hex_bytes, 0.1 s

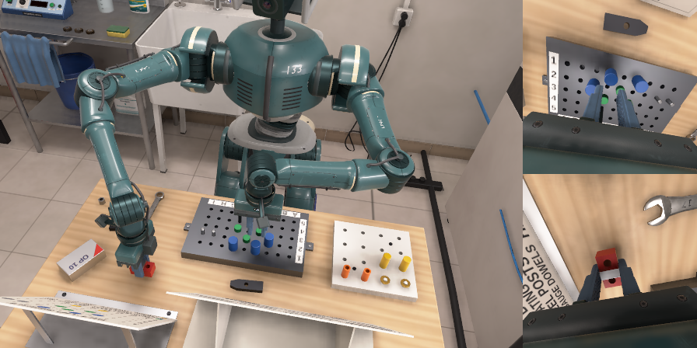R -254 855 563, 0 100 0, 16 0 99, 28. L 27 794 637, -1 100 0, -99 -1 14, 23. Base. Camera 874, 3 68 73, 100 -5 0

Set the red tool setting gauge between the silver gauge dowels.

7498C5795800800800FFF8356D97E98097F6800C05800800800
